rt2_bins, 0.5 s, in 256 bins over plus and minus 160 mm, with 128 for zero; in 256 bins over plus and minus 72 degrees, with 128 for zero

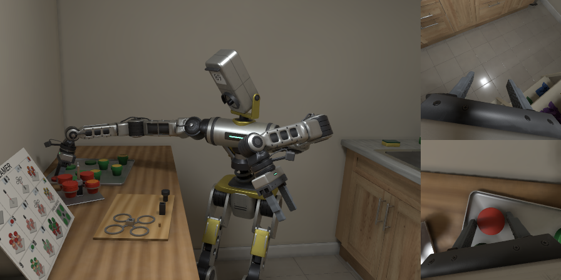R 339 -769 19, 27 -21 -94, -63 -78 0, 66. L 572 298 179, 11 58 -81, 98 -19 0, 72. Base. Camera 1516 439 607, -90 -36 -24, -38 92 4

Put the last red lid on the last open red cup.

0 128 128 128 128 128 128 128 128 128 128 128 128 128 89 128 128 128
